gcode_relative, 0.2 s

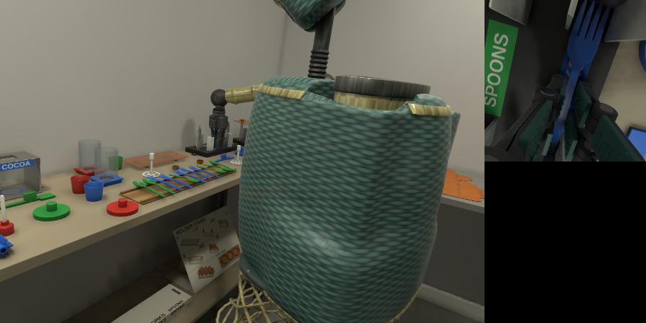R 814 -278 42, 2 -5 -100, -96 -30 0, 11. Base. Camera -468 664 404, 73 -63 -26, -63 -77 10

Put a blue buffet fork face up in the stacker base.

G91 G1 X0.0 Y0.0 Z0.0 A0.1 B-0.2 C0.0 S45.7
